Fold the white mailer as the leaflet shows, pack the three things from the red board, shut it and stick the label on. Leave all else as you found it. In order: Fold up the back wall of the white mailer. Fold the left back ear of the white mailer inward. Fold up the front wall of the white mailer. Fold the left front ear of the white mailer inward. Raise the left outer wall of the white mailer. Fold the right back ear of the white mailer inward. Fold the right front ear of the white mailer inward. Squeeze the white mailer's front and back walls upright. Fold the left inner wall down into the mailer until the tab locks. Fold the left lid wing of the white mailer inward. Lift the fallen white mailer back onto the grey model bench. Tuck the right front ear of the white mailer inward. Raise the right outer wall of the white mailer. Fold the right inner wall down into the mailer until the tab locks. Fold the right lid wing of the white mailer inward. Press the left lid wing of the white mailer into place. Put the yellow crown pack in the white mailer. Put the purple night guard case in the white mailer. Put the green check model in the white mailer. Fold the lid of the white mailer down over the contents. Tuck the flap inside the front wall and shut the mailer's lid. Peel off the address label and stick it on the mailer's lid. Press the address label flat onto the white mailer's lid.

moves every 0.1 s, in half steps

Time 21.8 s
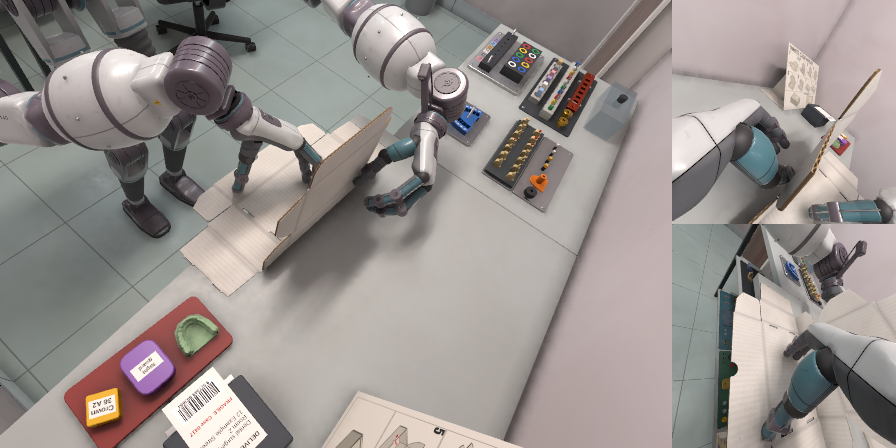C558 R498656366507596474596501527119t521486652i530623655m506630655e369649377 L542644356419547464460502592031t520468653i530417655m506417655e508619489

R498524504498498513500i505499500 L527508495503490510500
R498524504496496514500 L510504505501492502500
R498522507498494513500i505497501 L502502511502494499500
R498522507498494513500i505495502 L500504513500494500500
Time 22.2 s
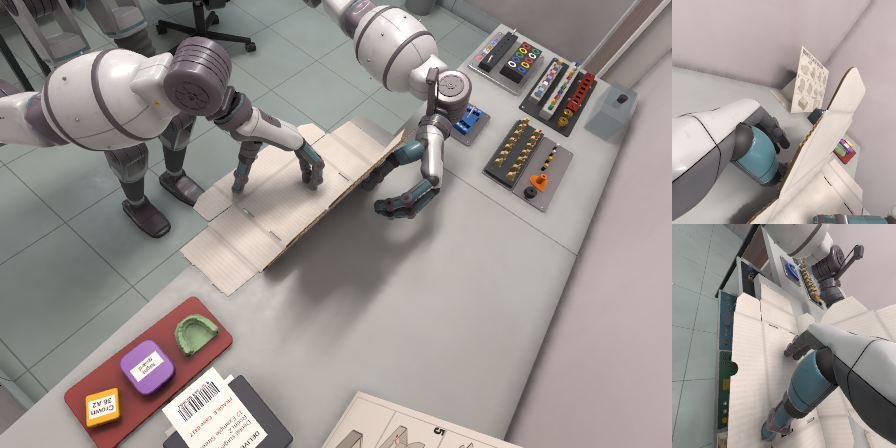C558 R498656366507596474596501528119t521486652i530624654m506630655e368649377 L545645356420544460455499589027t521465653i530418655m506418655e508620490

R497522505498494513500i505494502 Lt500501500
R498522504i505492502
Ri506490503
Ri506489503
